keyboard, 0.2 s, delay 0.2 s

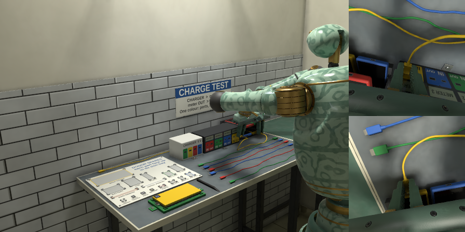R 455 571 1759, 0 100 0, -80 0 -61, 11. L 327 549 1661, -13 97 21, -79 3 -61, 15. Base. Camera 604, -1 26 97, 100 3 0

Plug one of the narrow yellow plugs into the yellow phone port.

R> d1 f2 x11 L> x15
